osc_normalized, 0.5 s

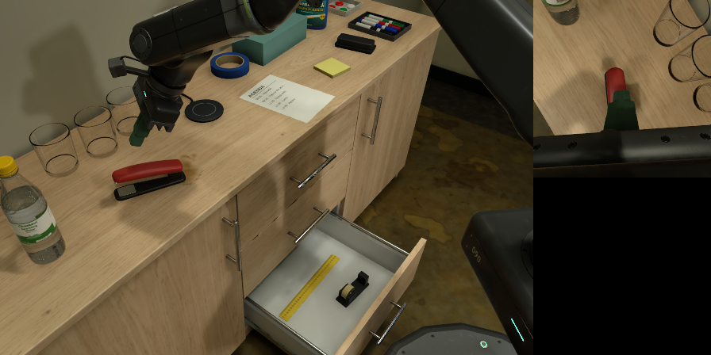R 720 -375 861, 51 -1 -86, 30 -93 19, 0. Camera 539 345 1394, -7 -74 -67, -100 10 -1

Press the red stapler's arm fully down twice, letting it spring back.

[0.225, 0.031, -0.157, 0.001, 0.001, 0.008, 1.00]
